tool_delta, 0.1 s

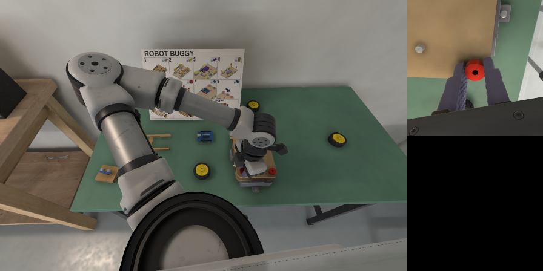R 136 551 249, 0 100 0, 27 0 -96, 21. Base. Head -7 54. Camera 633, 0 81 58, 100 0 0

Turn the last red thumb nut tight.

R499500500500500526492 B500500500
